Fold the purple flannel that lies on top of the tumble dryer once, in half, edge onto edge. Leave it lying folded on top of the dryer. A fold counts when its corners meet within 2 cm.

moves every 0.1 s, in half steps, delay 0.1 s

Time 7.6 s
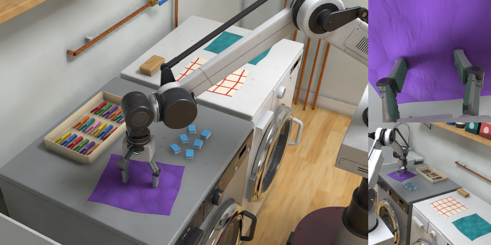C538 R475736482500600500402500521074e583619514

R500506500500500500496
hold
hold
hold
R497506499500500500497
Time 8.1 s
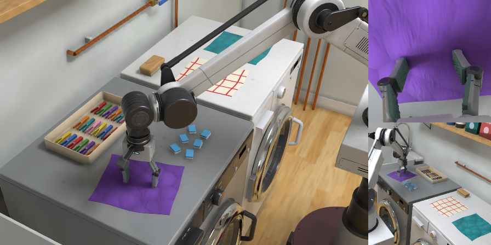C538 R475736482500600500402500521070e583618514

hold
hold
R500506500
R500506500500500500496
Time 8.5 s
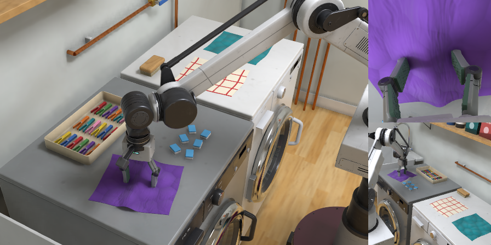C538 R475736482500600500402500521068e583619514

hold
hold
hold
R500508500500500500496
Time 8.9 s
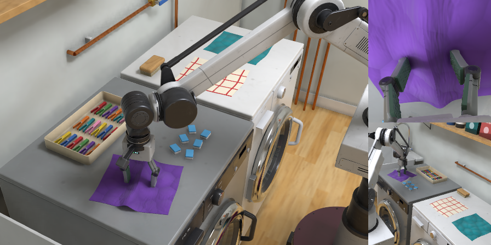C538 R475736482500600500402500521064e583618514

hold
hold
R499506498
R499506498500500500496
hold
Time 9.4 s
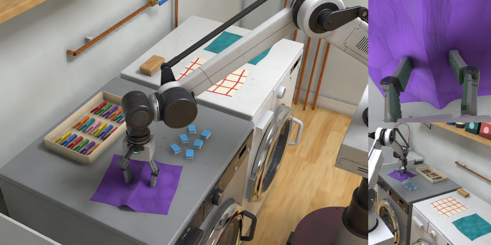C538 R475736482500600500402500521060e583618514

R500508500
hold
R498506501500500500496
hold
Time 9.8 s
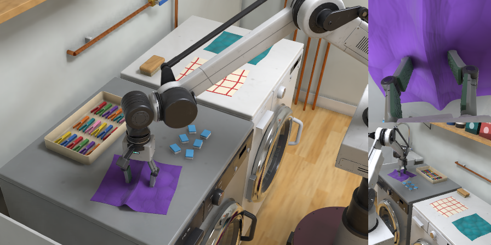C538 R475736482500600500402500521055e583618514

hold
R500508500
R500508500502500499497
hold
R499506498
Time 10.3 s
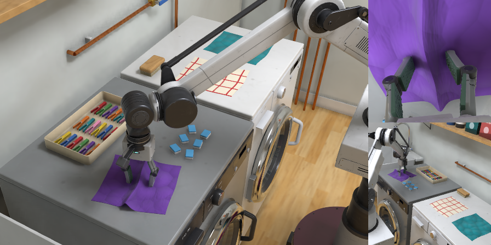C538 R475736482500600500402500521052e583618514

hold
R499506498500500500496
hold
R500508500
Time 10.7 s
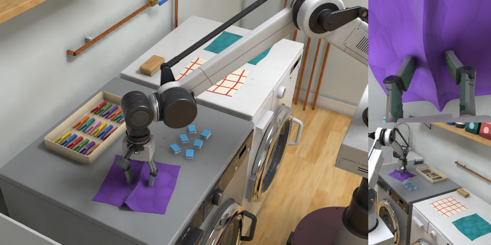C538 R475736482500600500402500521047e583618514

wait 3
R500498500500500500490
R500494500500500500490
R500494500500500500490
R500496500500500500490
